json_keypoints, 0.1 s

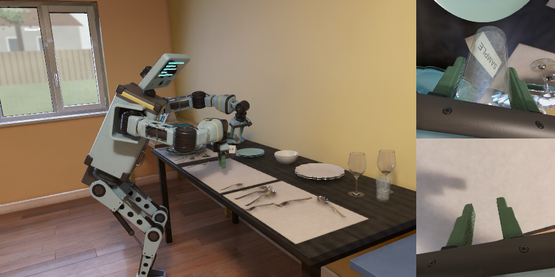R 502 -181 70, 1 2 -100, 27 -96 -1, 32. L 619 262 134, -20 38 -90, -88 -47 0, 56. Base. Camera 437 -1852 566, 0 98 -21, 100 -1 -7
{"right": {"points": [500.9, -183.1, 189.5, 494.6, -156.3, 69.9, 508.5, -206.1, 69.2]}, "left": {"points": [642.9, 216.0, 242.6, 585.3, 243.9, 134.2, 652.0, 279.5, 134.3]}, "base": [0.0, 0.0, 0.000]}

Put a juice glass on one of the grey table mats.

{"right": {"points": [533.4, -232.1, 191.6, 528.8, -205.8, 71.8, 541.0, -256.0, 71.4]}, "left": {"points": [633.5, 186.4, 245.9, 573.9, 202.4, 137.5, 624.4, 247.6, 137.7]}, "base": [0.2, -0.2, 0.000]}
